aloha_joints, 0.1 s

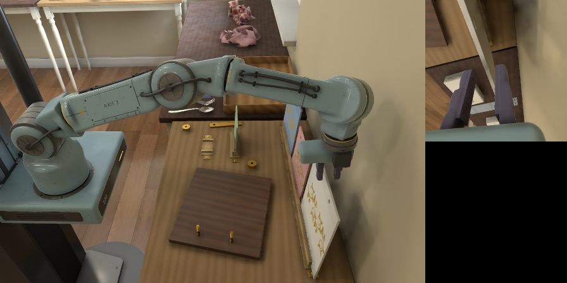R joints 3 63 -26 34 -5 97 43, 768 -123 270, 9 -1 -100, 100 1 9, 25. Torso joints 582. Base. Camera 544 -650 819, -6 75 -65, 100 4 -4
[0.056, 1.095, -0.451, 0.598, -0.094, 1.686, 0.745, 0.35, 0.582, 0.000, 0.000, 0.000]

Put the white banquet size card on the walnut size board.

[0.052, 1.099, -0.444, 0.648, -0.078, 1.644, 0.751, 0.35, 0.582, 0.000, 0.000, 0.000]
